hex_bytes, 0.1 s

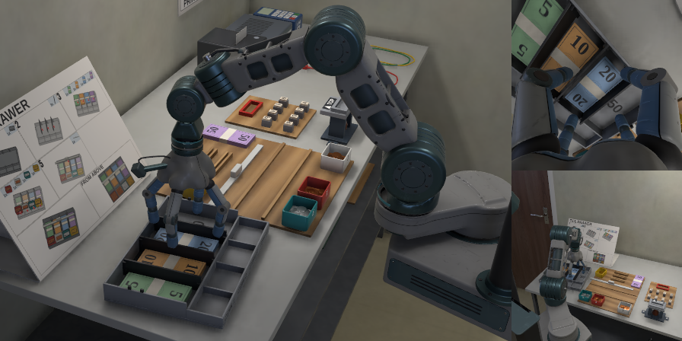R -100 850 1158, -2 100 -8, 29 8 95, 112, tips 0 -66 158, 66 0 158, 0 65 158, -66 0 158. Camera 909, 2 53 85, 100 -4 0

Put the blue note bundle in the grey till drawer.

82B91D7BF7FE80A8165568008158007D18008018007DD80081C800800
